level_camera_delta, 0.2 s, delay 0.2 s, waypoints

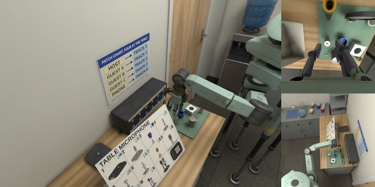R 174 708 674, 0 100 0, 57 0 82, 42. Base. Camera 828, -4 64 77, 100 6 0

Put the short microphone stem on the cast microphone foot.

R502505495500500500500 B500500500
